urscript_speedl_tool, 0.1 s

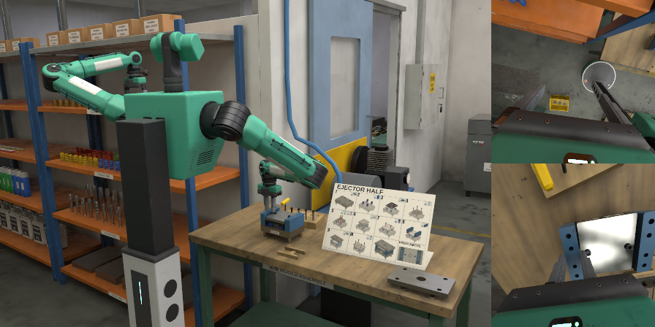R 93 648 1913, 0 100 0, 76 0 -65, 28. L -536 131 2059, 0 100 0, 82 0 -58, 110. Base. Camera 773, -1 22 98, 100 4 0

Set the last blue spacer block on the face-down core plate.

speedl(in_tool([-0.004, 0.001, 0.016, 0.00, 0.00, 0.00]), a=5) # right
rq_move(156) # right
speedl(in_tool([0.000, 0.000, 0.000, 0.00, 0.00, 0.00]), a=5) # left
rq_move(0) # left
set_base([0.000, 0.000, 0.00])
